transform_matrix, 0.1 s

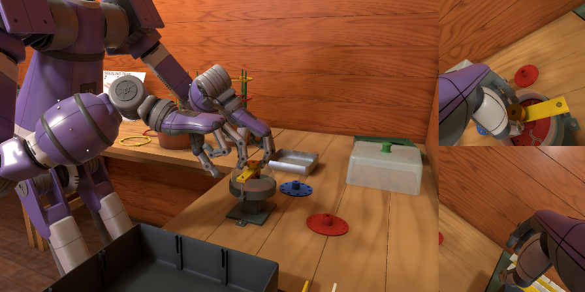R 518 -108 212, 47 9 -88, 87 15 47, 39, tips 15 20 124, 24 74 125, 6 74 126, -10 40 66. L 483 113 142, -1 1 -100, -96 -29 0, 27, tips 15 -24 124, 24 -67 125, 5 -66 125, -10 -42 57. Base. Camera 779 -631 434, -45 84 -30, 88 47 -1
right matrix: -0.172 0.868 0.465 0.518 0.985 0.149 0.085 -0.108 0.005 0.473 -0.881 0.212; gripper: 0.039; thumb: 0.015 0.020 0.124; index: 0.024 0.074 0.125; middle: 0.006 0.074 0.126; ring: -0.010 0.040 0.066
left matrix: 0.289 -0.957 -0.005 0.483 -0.957 -0.289 0.007 0.113 -0.008 0.003 -1.000 0.142; gripper: 0.027; thumb: 0.015 -0.024 0.124; index: 0.024 -0.067 0.125; middle: 0.005 -0.066 0.125; ring: -0.010 -0.042 0.057
base: 0.000 0.000 0.000

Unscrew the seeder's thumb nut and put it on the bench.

right matrix: -0.171 0.869 0.465 0.519 0.985 0.149 0.085 -0.107 0.004 0.473 -0.881 0.212; ring: -0.010 0.040 0.067
left matrix: -0.186 -0.983 0.001 0.483 -0.983 0.186 0.000 0.113 0.000 -0.001 -1.000 0.142; gripper: 0.035; thumb: 0.015 -0.019 0.124; index: 0.024 -0.072 0.125; middle: 0.005 -0.073 0.125; ring: -0.010 -0.042 0.058
